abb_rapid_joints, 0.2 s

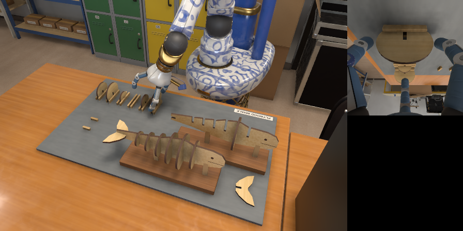R joints -24 19 -24 128 -32 34 45, 430 -88 72, 9 -41 -91, 94 -25 21, 114, tips 0 -68 147, 55 32 147, -55 32 147. Torso joints 407. Base. Camera 1045 424 686, -62 -41 -67, -55 84 -1
MoveAbsJ [-23.7,18.8,-23.8,128.3,-31.6,33.6,45.2], vmax, fine, tool0;
g_MoveTo 114.5;
Set_thumb [0.0,-68.0,147.0];
Set_index [55.4,32.1,147.2];
Set_middle [-55.2,31.8,147.1];
Set_torso [406.9];
Set_base [0.0,0.0,0.0];

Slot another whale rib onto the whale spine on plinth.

MoveAbsJ [-23.6,19.4,-24.0,128.6,-31.9,32.6,45.5], vmax, fine, tool0;
g_MoveTo 121.3;
Set_thumb [0.0,-69.0,146.5];
Set_index [58.9,34.6,146.9];
Set_middle [-59.5,34.2,146.7];
Set_base [0.0,-0.1,0.0];
